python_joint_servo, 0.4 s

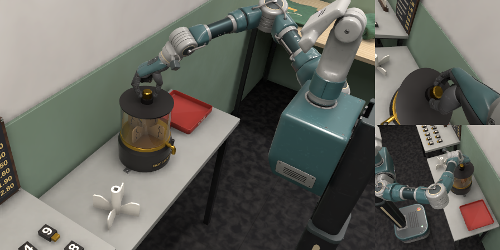R joints 111 34 -112 100 -97 47 -139, 588 -10 289, -2 0 -100, 86 52 -1, 33, tips 15 23 124, 24 71 126, 6 71 126, -9 39 64, -22 40 58. Torso joints 713. Base. Camera -39 868 1054, 36 -68 -64, -84 -53 10
arm.servo_j([1.938, 0.590, -1.960, 1.741, -1.700, 0.822, -2.422])
arm.gripper.move(0.033)
arm.move_thumb(0.015, 0.023, 0.124)
arm.move_index(0.024, 0.071, 0.126)
arm.move_middle(0.006, 0.071, 0.126)
arm.move_ring(-0.009, 0.039, 0.064)
arm.move_little(-0.022, 0.040, 0.058)
torso.move(0.713)
base.move(0.000, 0.000, 0.000)

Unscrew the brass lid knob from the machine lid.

arm.servo_j([1.976, 0.490, -1.985, 1.771, -1.884, 1.061, -1.826])
arm.move_thumb(0.015, 0.023, 0.125)
arm.move_index(0.024, 0.070, 0.125)
arm.move_ring(-0.010, 0.040, 0.066)
arm.move_little(-0.022, 0.039, 0.060)
torso.move(0.712)
base.move(0.000, 0.000, -0.001)
